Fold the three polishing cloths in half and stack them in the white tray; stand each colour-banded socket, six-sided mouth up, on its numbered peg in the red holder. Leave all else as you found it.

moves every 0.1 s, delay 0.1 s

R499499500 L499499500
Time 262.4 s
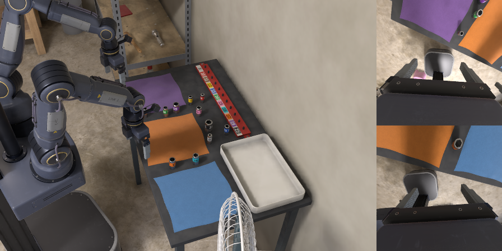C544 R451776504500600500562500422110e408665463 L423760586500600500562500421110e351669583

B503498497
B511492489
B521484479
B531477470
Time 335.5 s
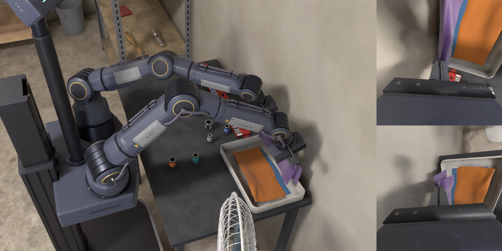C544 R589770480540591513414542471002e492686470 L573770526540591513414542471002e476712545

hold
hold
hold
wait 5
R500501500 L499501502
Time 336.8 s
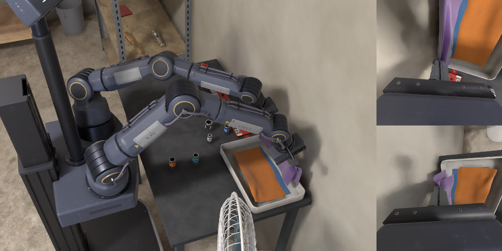C544 R589772480541590514415543471002e493687470 L574772526541590514414543471002e476712545

R499514500501500497500 L499514501501500497500
R494512498501500497500 L494511499501500498500
R489509496501500497500 L488509498501500498500
R486506496500500497500 L485506498501500497500
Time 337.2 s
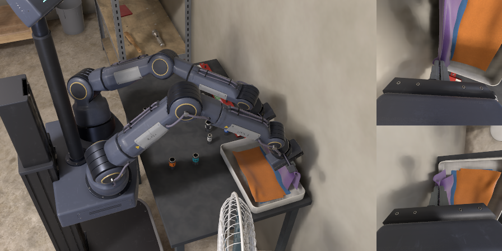C544 R588778480544589515416546471002e494688468 L573778525544589515416546472002e476711545

R485505495500501497500 L484507497501500497500
R485506495500500498500 L485507497
R486507495501500498500 L486508496501500498500
R487509496501500497500 L486509497501500497500
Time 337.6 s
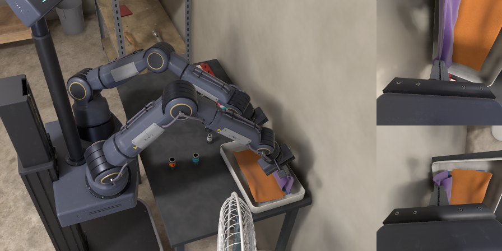C544 R582781478547587516418549472002e491684465 L567781523547587516418549472002e473704546

R487509496501500497500 L486510498
R488509496500500497500 L487510497501499498500
R488510496 L488510497501499498500
R488510496501501498500 L487510498501500498500
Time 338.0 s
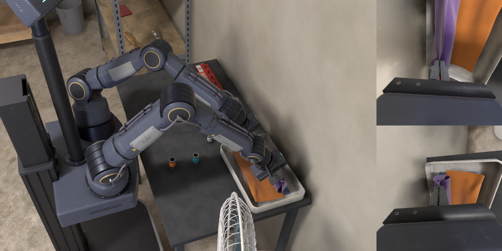C544 R577786476550585517420553472002e490683461 L562786521550585517420553473002e470701543

R488510497501500497500 L487510498501500497500
R488510496501500497500 L487510497501500497500
R488509495500500497500 L487510497501500498500
R488509496500500497500 L488510498501500498500
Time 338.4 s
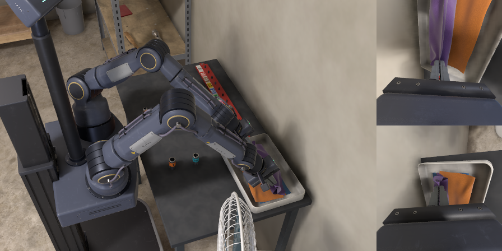C544 R572791474553583518422556473002e490683455 L557791520553583517422556474002e468698539

R488510496 L487510498501500498500
R488510496501500498500 L487510497501499498500
R489509496501501497500 L488509498501499498500
R491507496 L490508498501500498500
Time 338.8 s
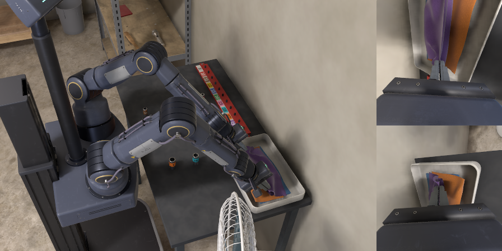C544 R568795473556581519423559474002e490684449 L552795518556581518423559474002e466697534

R492506498500500498500 L491507499501500498500
R493505498 L492505500
R494504498 L493504499501500499500
R495502499501500499500 L495503500
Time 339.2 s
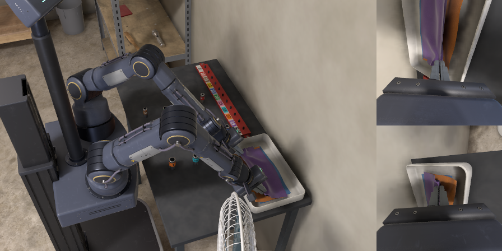C544 R564798472557580519425560474002e490686443 L549798517558580519425561475002e463697529

R497501499 L496502500
R499500499500500499500 L498501500500499499500
hold
R499499500
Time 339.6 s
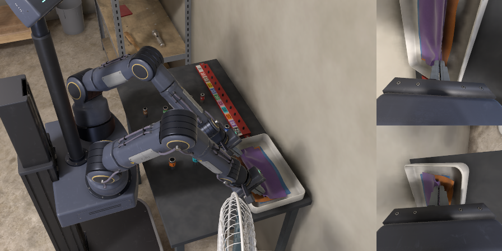C544 R564799471558579520425561474002e490687441 L548800517558579519425561474002e463697527

hold
hold
R500499500500500500516 L498499501500500500516
hold
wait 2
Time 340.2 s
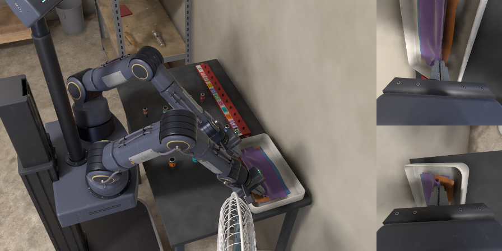C544 R564799471558579520425561474002e490687440 L548799517558579519425561474002e463697527

hold
hold
hold
hold
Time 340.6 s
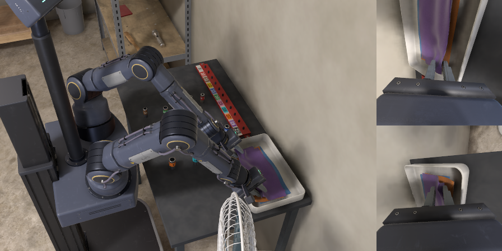C544 R564799471558579520425561474018e490687440 L548799517558579520425561474018e463697527

hold
R497498500 L498498500
R495497499 L496497499
R493495499 L493496499
R492495498 L491495498
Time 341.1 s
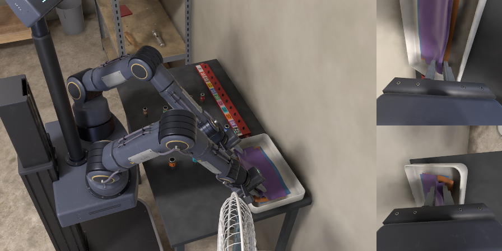C544 R563799471558579520425561474018e490687440 L547799516558579519425561474018e462697526

R490493498 L490493497
R489492497 L489491497
R488489497 L488489498
R487487497 L488487497
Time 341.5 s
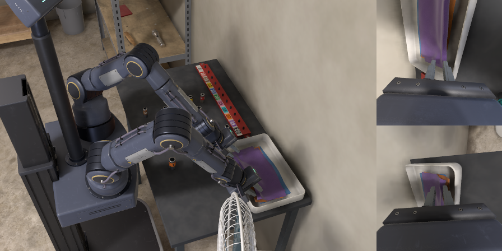C544 R559796469558579520425561474018e487684439 L543796515558579519425561474018e459694525

R487483497500500502500 L487484496500500502500
R488482498499500504506 L487483498499500504506
R488483501498500505500 L488483501498500506500
R488483503497500507512 L488483503497500507512
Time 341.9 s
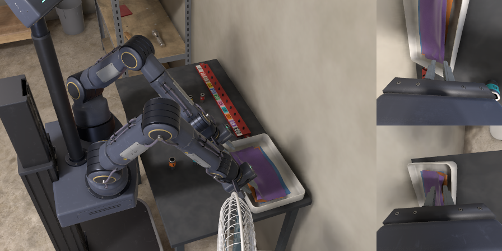C544 R554789468555581519423558474018e480678441 L538789514555581519423558474018e455688529

R488482505497500508500 L488482504497500507500
R488482506498501507511 L488483506498500507514
R488484505498501506500 L488484506498500507500
R490485505497500506504 L489485506498500506504
